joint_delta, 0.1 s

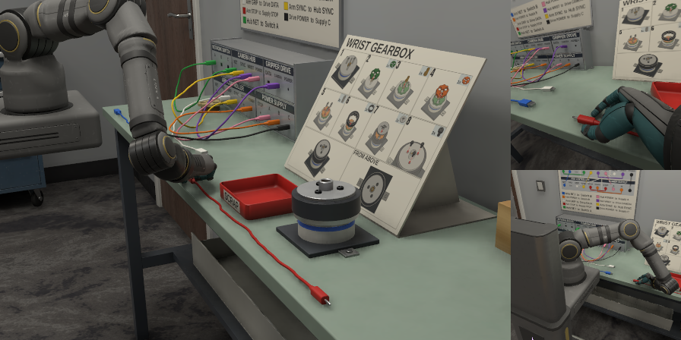R joints 51 72 -28 80 -103 -93 84, 316 -274 810, 3 77 -64, 100 0 5, 11, tips 14 23 104, 13 56 105, 6 37 62. Torso joints 568. Base. Camera -45 -1522 1224, 35 89 -30, 93 -38 -4

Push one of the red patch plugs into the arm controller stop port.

R500502501499500502499499t498501500i501498500m500500500 B500500500
